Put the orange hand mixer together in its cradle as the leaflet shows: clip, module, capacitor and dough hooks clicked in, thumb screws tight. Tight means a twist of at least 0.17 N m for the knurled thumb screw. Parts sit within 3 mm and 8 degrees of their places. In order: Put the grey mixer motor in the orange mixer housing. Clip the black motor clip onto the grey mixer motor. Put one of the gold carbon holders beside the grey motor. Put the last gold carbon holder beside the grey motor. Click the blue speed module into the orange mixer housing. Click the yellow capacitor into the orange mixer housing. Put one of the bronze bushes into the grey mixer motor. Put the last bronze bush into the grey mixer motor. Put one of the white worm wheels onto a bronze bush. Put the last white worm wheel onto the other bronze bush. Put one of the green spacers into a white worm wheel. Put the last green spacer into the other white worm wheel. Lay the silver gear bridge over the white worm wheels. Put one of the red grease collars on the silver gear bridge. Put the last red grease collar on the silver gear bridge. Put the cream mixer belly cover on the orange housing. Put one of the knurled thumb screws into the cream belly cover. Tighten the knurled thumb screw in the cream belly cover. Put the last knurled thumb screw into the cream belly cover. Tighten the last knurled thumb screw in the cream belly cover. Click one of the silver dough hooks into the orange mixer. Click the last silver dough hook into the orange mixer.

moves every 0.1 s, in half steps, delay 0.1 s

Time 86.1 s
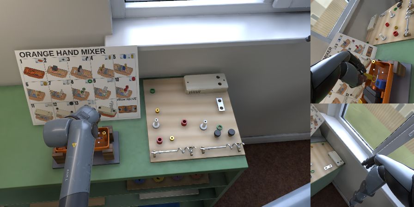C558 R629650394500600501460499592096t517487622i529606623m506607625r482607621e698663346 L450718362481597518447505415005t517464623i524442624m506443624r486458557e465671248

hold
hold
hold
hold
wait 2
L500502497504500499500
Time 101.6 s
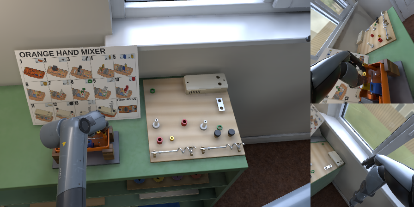C558 R629650394500600501460499592096t517487622i529606623m506607625r482607621e698663346 L457724363491596528421510440002t516466623i525440625m506455566r487458559e465679253

L500504500
L500506500
L500510500
L500510500
L500510500
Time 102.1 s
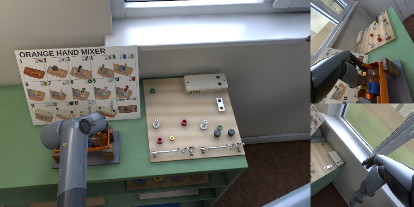C558 R629650394500600501460499592096t517487622i529606623m506607625r482607621e698663346 L457726363491596528421510440002t516466623i525440625m506455566r487458559e465680253

L500508500
L500508500
hold
L500500500
hold
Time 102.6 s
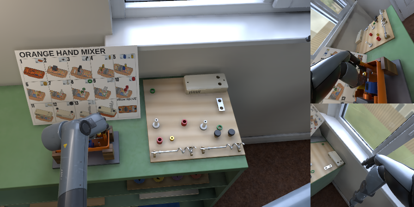C558 R629650394500600501460499592096t517487622i529606623m506607625r482607621e698663346 L457728363491596528421510440002t516466623i525440625m506455566r487458559e466681253

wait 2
Lt500498499i500502499
Lt500499500i500500501
Lt500501500i500499500
Lt500502500i500498500
Lt500503500i500498499
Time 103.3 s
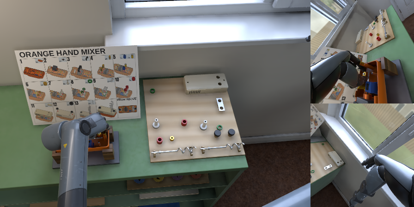C558 R629650394500600501460499592096t517487622i529606623m506607625r482607621e698663346 L457727363491596528421510440003t516467624i525439625m506455566r487458559e466681253

Lt500503500i500497500
Lt500504500m500501503r500501503
Lt501503500m500501505r500501505
hold
Lt500502500m500500503
